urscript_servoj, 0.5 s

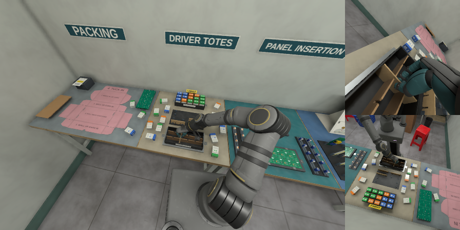R joints 32 51 44 116 11 21 -96, 407 157 36, 0 -1 -100, 8 100 -1, 0, tips 13 34 103, 17 43 104, 5 43 105. Torso joints 540. Base. Camera 15 167 752, 62 7 -78, 12 -99 0
servoj([0.5621, 0.8863, 0.7752, 2.0200, 0.1846, 0.3636, -1.6808])
rq_move(255)
set_thumb([0.013, 0.034, 0.103])
set_index([0.017, 0.043, 0.104])
set_middle([0.005, 0.043, 0.105])
set_torso([0.540])
set_base([0.000, 0.000, 0.0000])

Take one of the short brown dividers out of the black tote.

servoj([0.5852, 0.8214, 0.8087, 2.0380, 0.2010, 0.4027, -1.6568])
set_thumb([0.016, 0.059, 0.091])
set_index([0.016, 0.027, 0.096])
set_middle([0.004, 0.033, 0.099])
